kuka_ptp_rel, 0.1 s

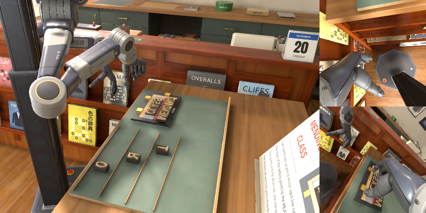R joints 88 55 -101 132 73 -70 -24, 304 -141 161, 0 3 -100, 42 91 3, 39, tips 15 9 125, 15 84 126, 6 43 74, -10 41 66, -22 40 59. L joints 20 -42 -15 125 0 -80 0, 163 126 -9, -52 -22 -82, -84 -4 54, 96, tips 15 12 123, 21 -106 124, 4 -106 125, -13 -107 122, -28 -104 102. Torso joints 672. Base. Camera 263 -1153 645, 13 85 -51, 99 -14 3

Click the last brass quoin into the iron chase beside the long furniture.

R: GRIP(39.6)
R: SET_little({little_x 0.9, little_y -1.1, little_z 1.0})
